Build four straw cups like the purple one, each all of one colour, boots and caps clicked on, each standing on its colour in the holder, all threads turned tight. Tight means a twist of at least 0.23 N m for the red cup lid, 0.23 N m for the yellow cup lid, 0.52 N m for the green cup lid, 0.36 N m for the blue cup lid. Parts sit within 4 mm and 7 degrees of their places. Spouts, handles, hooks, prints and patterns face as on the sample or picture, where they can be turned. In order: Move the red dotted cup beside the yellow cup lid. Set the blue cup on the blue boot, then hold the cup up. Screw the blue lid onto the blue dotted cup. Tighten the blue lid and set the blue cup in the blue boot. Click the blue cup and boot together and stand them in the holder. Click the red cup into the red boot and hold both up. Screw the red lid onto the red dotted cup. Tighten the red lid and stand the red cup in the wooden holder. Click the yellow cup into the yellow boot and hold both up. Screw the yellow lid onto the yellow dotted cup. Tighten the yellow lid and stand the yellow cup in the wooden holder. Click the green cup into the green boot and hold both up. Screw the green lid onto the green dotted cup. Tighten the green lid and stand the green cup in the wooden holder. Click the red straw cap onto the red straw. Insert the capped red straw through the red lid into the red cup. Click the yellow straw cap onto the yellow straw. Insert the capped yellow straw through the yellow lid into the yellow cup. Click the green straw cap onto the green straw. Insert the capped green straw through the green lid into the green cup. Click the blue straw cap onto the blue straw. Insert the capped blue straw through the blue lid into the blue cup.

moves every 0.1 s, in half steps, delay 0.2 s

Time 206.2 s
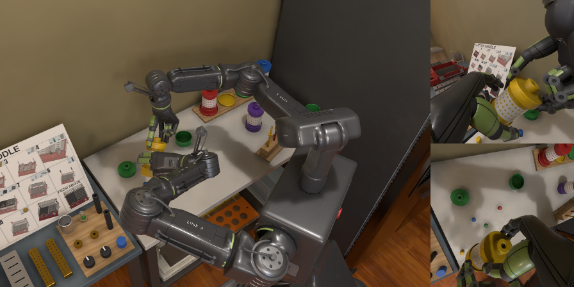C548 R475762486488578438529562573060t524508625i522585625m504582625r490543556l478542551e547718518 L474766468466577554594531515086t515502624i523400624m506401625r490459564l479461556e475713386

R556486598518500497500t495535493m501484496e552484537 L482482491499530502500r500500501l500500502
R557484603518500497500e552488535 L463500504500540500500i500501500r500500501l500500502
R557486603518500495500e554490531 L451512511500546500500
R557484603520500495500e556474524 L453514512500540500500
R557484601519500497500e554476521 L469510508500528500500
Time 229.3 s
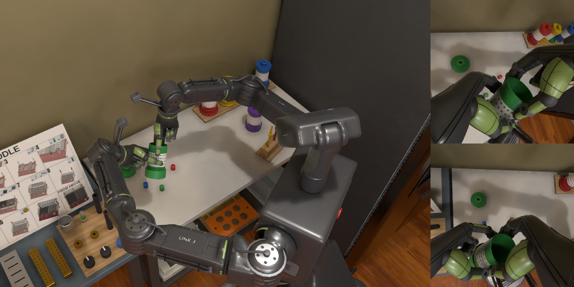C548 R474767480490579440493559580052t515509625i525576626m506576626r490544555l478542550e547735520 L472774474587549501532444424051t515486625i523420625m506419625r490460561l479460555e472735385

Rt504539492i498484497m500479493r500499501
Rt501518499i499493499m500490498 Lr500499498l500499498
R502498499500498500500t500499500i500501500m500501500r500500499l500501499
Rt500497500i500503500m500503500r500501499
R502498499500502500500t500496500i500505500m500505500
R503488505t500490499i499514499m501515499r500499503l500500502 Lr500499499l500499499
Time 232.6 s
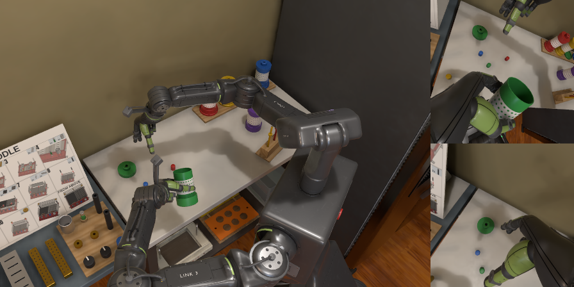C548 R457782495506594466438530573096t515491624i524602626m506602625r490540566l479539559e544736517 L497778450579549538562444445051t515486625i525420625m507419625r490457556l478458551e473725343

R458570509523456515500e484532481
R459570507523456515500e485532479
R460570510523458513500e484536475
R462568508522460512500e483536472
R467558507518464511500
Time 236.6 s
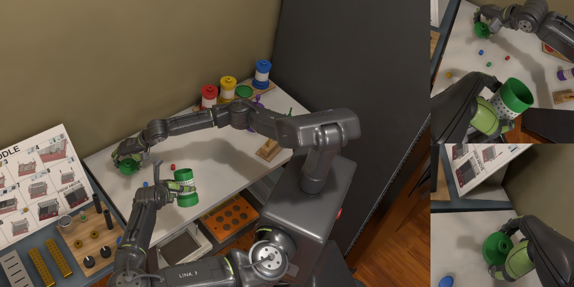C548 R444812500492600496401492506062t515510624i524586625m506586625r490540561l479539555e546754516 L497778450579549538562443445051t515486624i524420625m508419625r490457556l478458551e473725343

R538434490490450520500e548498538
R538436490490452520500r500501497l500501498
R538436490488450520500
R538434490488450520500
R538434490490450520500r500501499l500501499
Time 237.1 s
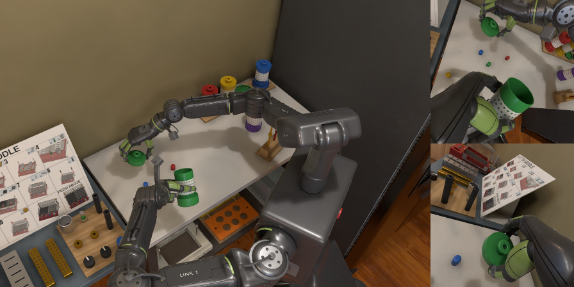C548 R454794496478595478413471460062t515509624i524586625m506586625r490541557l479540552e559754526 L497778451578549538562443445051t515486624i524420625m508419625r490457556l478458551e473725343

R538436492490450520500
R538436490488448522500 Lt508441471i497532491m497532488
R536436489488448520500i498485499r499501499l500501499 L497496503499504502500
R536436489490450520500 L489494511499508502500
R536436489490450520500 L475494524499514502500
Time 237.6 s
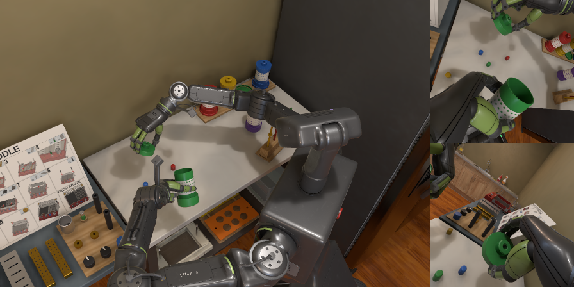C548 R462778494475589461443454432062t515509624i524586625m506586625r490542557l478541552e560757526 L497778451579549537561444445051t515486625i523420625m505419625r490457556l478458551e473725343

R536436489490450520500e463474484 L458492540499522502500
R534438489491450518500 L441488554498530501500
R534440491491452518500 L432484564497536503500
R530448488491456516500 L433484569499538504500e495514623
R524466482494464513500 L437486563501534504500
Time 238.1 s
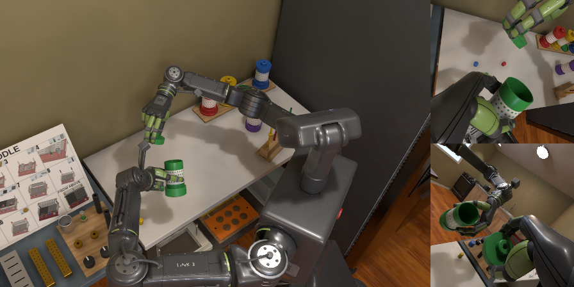C548 R471761491480580443487441421062t515509624i524586625m506586625r490542556l478542551e551751522 L484776462584551518548443433051t516486625i523420625m504420625r490457556l478458551e469730361

R517484478495474509500 L449486550501528504500
R510498478 L464490534499520502500
R505506483499496502500 L478494519499512502500
R503506488500498500500
L498496499
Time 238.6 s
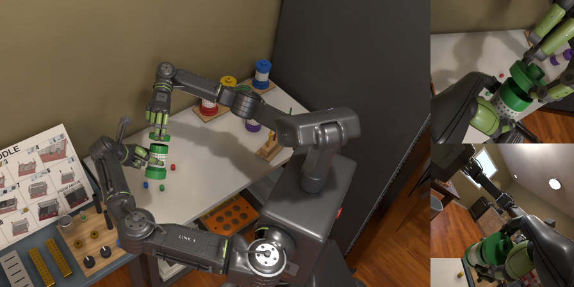C548 R474758486486576437507437422062t515509624i524586625m506586625r490542556l478542551e546749518 L472774474585553497532444424051t516486625i523420625m504420625r490457556l478458551e472733387

hold
Lt505441471m501531488
hold
hold
L501498496
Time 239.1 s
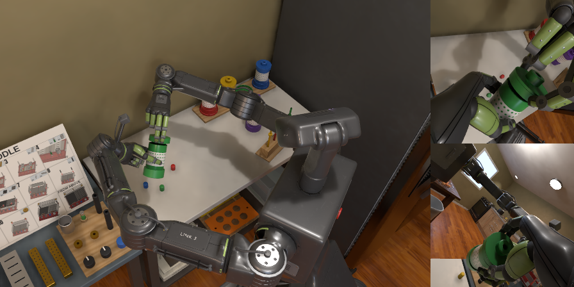C548 R474758486487576437507437422062t515509624i524586625m506586625r490542556l478542551e546749517 L471774474585553497533444424051t515486624i523420625m506419625r490457556l478458551e472732388

hold
hold
R501498496 L503498497
hold
hold
R502500494502500501500
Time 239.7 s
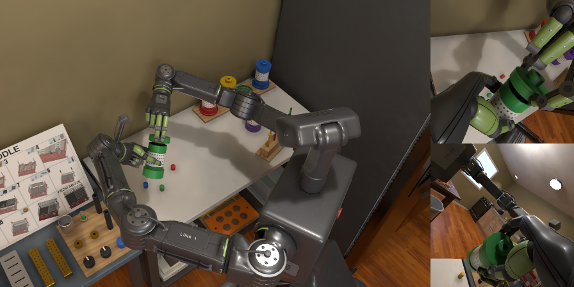C548 R474758486487576437507437422062t515509624i524586625m506586625r490542556l478542551e546749517 L471774474585553497533444424051t514486624i524420625m507419625r490457556l478458551e472732387

R501504490504500501500
R500510485504502499500
R498514485
R500512485502500501500
R501508488501502498500 L502496499499498502500
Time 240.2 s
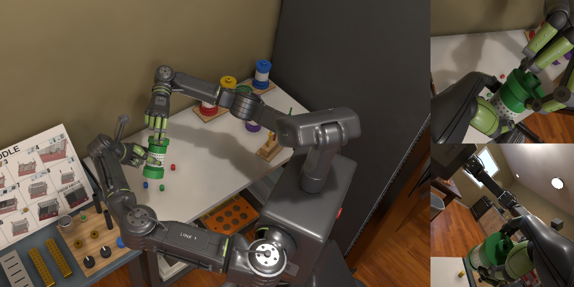C548 R474760484486578439507439421062t515509624i524586625m506586625r490542556l478542551e546751517 L471774474585553497533444424051t514486624i524420625m507419625r490457556l478458551e472733387

R502504492497518487500 L503496497502492507500
R504502495493538471500e543524533 L503494497505482514500t510441471
R503500497489562451500 L505492495504470522500
R505500497484580437500 L508492494507464529500
R505500495483584435500e590500556 L508492494508462531500e498450441
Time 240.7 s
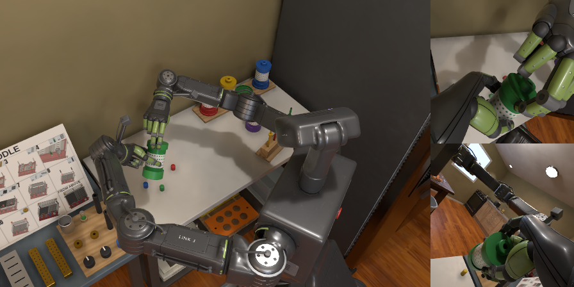C548 R473762483486579440483438423061t514509624i524586625m506586625r490542556l478542551e555755524 L471774473581559505543447427051t512486624i524421625m507419625r490457556l478458551e470729379

R504500495484580437500 L508494494507462529500e505440458
R503498497484572444500 L505494495505466526500
R501500496487566451500 L503496497506470524500
R499498496488562453500e525424522 L502496499506472522500
R502498494488560453500 L505496497505472520500
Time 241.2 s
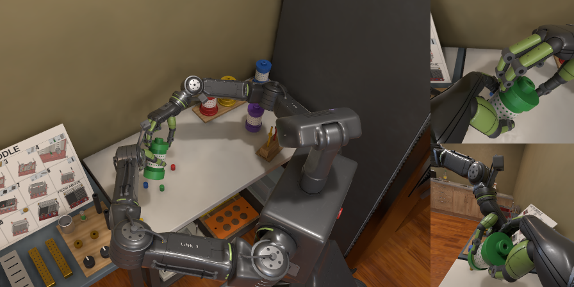C548 R474762482487578438412462471061t514509624i524586625m506586625r490542556l478542551e574748536 L471774473556576532576467444051t514486624i524421625m507419625r490457556l478458551e472714368

R504498495488558453500 L507496496504472522500e509472507
R502498494489558456500 L505496497504472522500
R500498494489564451500 L502498499506470524500t510440471
R500498494487572442500 L505500497505466526500
R499498496486578438500 L505496497507464529500
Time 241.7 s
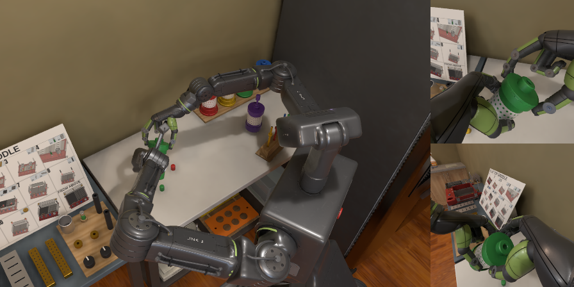C548 R474762482486577438403503525061t514509624i524586625m506586625r490542556l478542551e574728536 L472774473531583547592486464051t514486624i524421625m507419625r490457556l478458551e474706369

R499496496485584434500t505531495i498485499r500501500e431438456 L504496499508460531500
R500498494484588429500 L506498500507458533500
R500498494485590427500 L506498500507458533500e503532573
R500498494486584432500 L506498502506460531500e499556572
R500498492487570442500 L506498502505466526500e501558565
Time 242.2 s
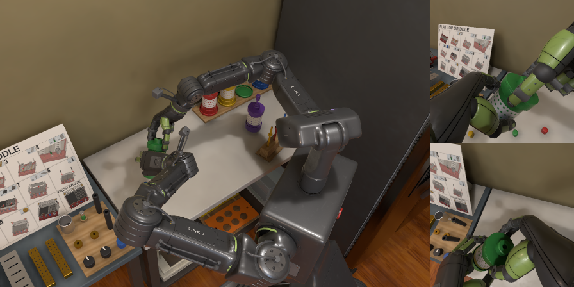C548 R474762482484577438462553576061t514509624i524586625m506586625r490543556l478542551e558714525 L472774473491582556599513496051t516486625i523420625m506419625r490457556l478458551e475709382

R502498492489550458500 L504498499505474520500e503544549
R503496490494524478500 L504498499503486511500
hold
hold
hold
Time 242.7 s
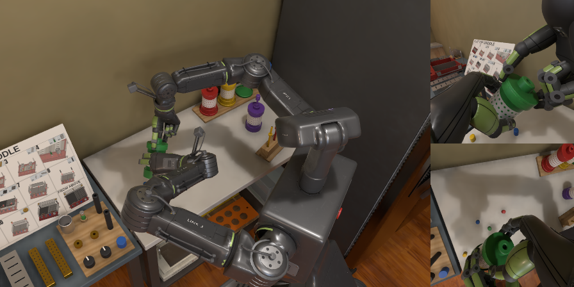C548 R473762482484578439521563575061t514509625i524586625m506586625r490543556l478542551e548711517 L471774473466576555594529518051t516486624i523420625m506419625r490457556l478458551e475717392

R502498494t504530495i498486499m500485498
R501496496t502514499i499493500m500493499
R503494497498494501500t500499500i500501500m500500501 L500498500498500499500
R503494497501480513500t500498500i500502500m500502500 L500496500497508495500
R504496495505464528500t500496500i500504500m500504500 L498496499497516489500
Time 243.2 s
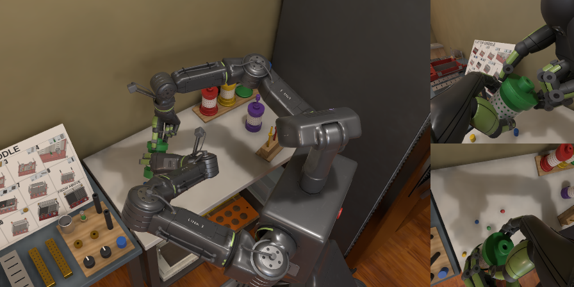C548 R473762482485578439520563575062t515509624i524586625m506587625r490543556l478542551e548711517 L472774473466576555594529518051t516486625i523420625m506419625r490457556l478458551e475717391

R504496495509440548500t499488499i500510500m500510499r500499502l500499502 L496498499494526478500
R504498499513422564500t500490500i500510500r501497504l500499503e567524558 L495498496492536471500
R504498499516414569500t500494500i500506500m500506500r500498506l501498506 L493496496492540469500
R504498499516412569500i500498500m500499500r500499504l501499504 L492496498494540469500e493494429
R502498501515416566500t500501500l500500503 L494496500494540469500
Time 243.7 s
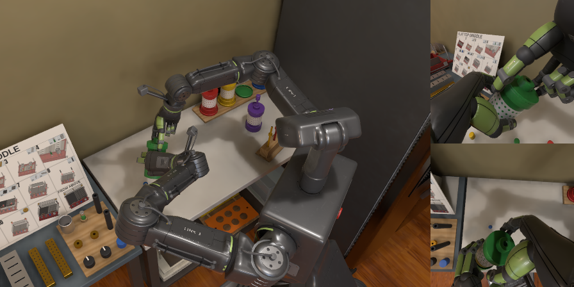C548 R474762482485577438458552575085t515498624i524598625m506597625r490541559l478541553e562716529 L472774473492583555599512495051t517486625i523420625m506420625r490457556l478458551e472716376

R502498501515420566500t500501500r500500502l500500502 L496496501494538469500
R502500501513426560500r500500502e540558521 L496496501495534472500
R501500502512434553500r500500502 L496496501496532476500e499502487
R500498500511440549500r500500502l501500501e511588505 L498496499496530478500
R500496500511440549500r500500502e492622490 L498494499495528480500
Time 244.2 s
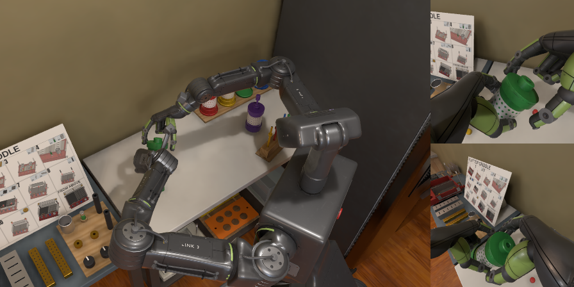C548 R474762482487577438401496516081t515499624i524595626m506595625r490540564l478540558e575732537 L471774473536582545590482460051t517486625i523420625m506420625r490457556l478458551e471716366

R502506501512438547500e478628475 L498504499494528478500t505440470
R499498502511438551500l500499501e466602464 L498496501496530478500
R502504499512434553500 L500504500494532476500
R501498496514428556500 L500496500494534476500
R501498496514422560500 L500500500495536474500
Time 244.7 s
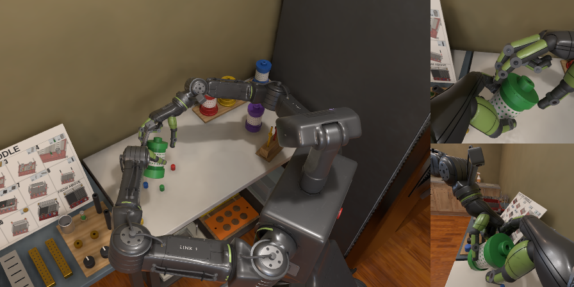C548 R474762482486578438416458466081t515499624i524595626m506595625r490540566l479539559e569759531 L471774474560575530573465442051t517486625i523420625m506420625r490457556l478458551e470723369

R501500496517416567500 L499500502494540469500
R501498498515420564500 L499500504493538471500
R501496496512434553500 L499498502496530476500
R503496497509458534500 L502498499498518485500
R504496495506482514500
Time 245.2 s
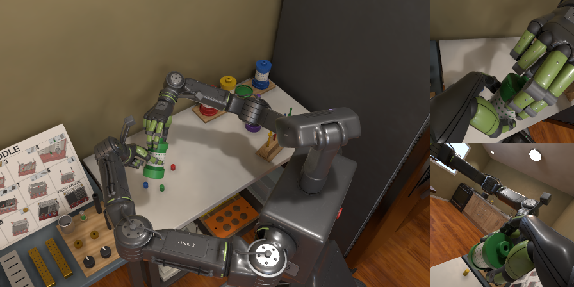C548 R473762483486577438490437423081t515499624i524595626m506595625r490540566l478539560e548757517 L471774474582557502540446426051t516486625i523420625m506420625r490457556l478458551e471734385

R505496497503496503500 L503496497500502500500
L502496499
R502498499500500500500
R501500498
hold
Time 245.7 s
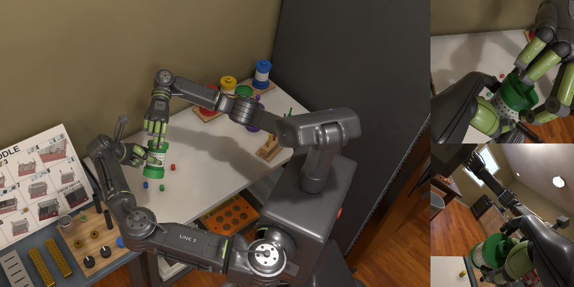C548 R473762482486578439507439421081t515499624i524595626m506595625r490540566l478539560e545754515 L471774474585553497532444424051t516486625i523420625m506420625r490457556l478458551e472735387

hold
R502496499502498501500t500502500i500498500m500497500
R500496500t500512500i500489500m500487500 Lt504444475i498529493m499529490
R501498498500500500500i500489500 Lt503447478i498527494m499527491
R501498498499504498500t500511500i500489500m500488500 L501498498501498502500t503449479i498526494m499526491
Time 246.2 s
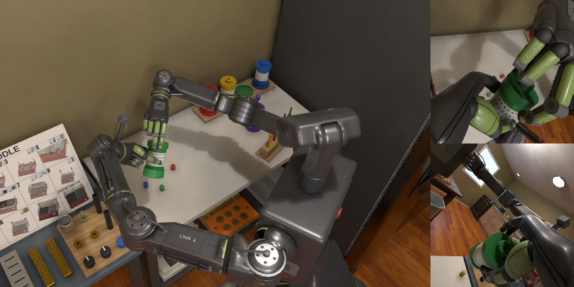C548 R473762482487578439508440421079t515500624i524593626m506593625r490540566l478539560e544753514 L471774474585553497533444424051t516486625i524420625m506420625r490457556l478458551e472735387

R502498499496520484500t500499500i500501500m501500500 L503498497502492507500t504451481i498525495m499526492
R502498499493540471500t501516499i499493500m500493499r500500499l500500499e545530533 L504496495503482513500t504452482m499525492
R504498499491562452500t503534495i498485499m500485497r500500497l501500497 L506494493504472524500i498524495
R504498499486578438500t505546489i498477497m499479495 L508494492506464531500t505453483i498523495e491460429
R504496499483584435500t506544489r500500497l501501497 L508496492506460531500e496452439
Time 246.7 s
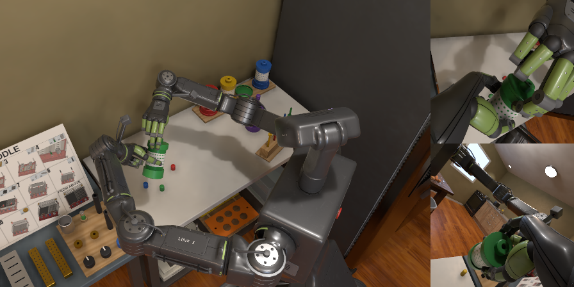C548 R472762483487579440473438426061t513509624i524586626m507584625r490540565l479539558e553759521 L471774474579561508547449428052t513486624i525420625m507419625r490457556l478458551e470732379

R503496497484582439500t507546487i498475496m499476493r500500497l501501497e577486550 L506498493507462529500e504450455
R501496496484574444500m499476494e561454548 L505500495505466526500t506454484m498525493
R499492498485568448500r500500497l500500498e545426541 L505498497506468524500
R499494498487566451500r500501497l500500498e530400533 L507500496506470522500
R501494498488564453500 L507500496505472520500
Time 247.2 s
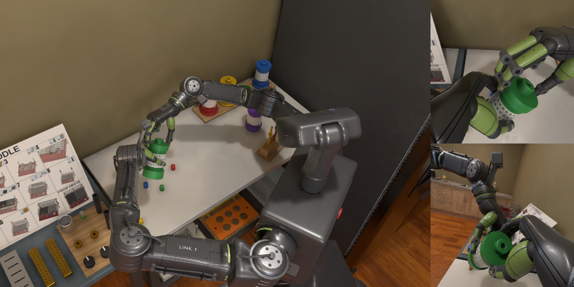C548 R473763482487578439409467477060t513509624i524585625m506583625r490540560l479540554e572752534 L471774474553577534579470446052t512486624i525421625m506419625r490457556l478458551e471718367

R501494498488562453500t508547487m500478494r500501498l500501498 L507500496503472519500t508455484i498522496m499525492
R501494498486562453500 L507502498502470521500
R499494498487568449500e475438491 L509504498504468524500t508455484
R499496498486576444500r499501499l500501499 L509504498505464526500
R496494499486582438500 L509502498507462529500
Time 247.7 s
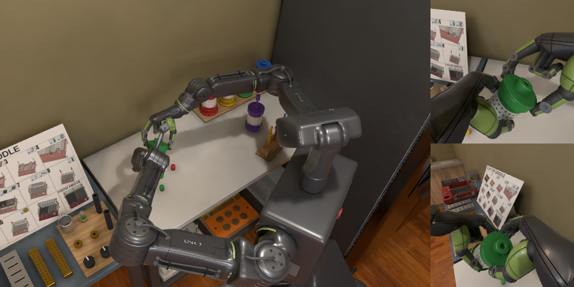C548 R473763482487577438404507528060t514509625i524584625m506583625r490541557l479541552e572732536 L471773473529583548593488465052t514486624i525420625m506418626r490457556l478458551e473709368

R498498499484588431500e427444455 L509504498506460531500
R499494498484590429500r500501499 L511502499507458533500t504456485i497524495
R501496496484590429500 L511502499507458533500e509530581
R501494496486580438500 L510500501507462529500e508536577
R501498496488566447500t513547487i496477496e443476445 L508502500504468524500e509538567
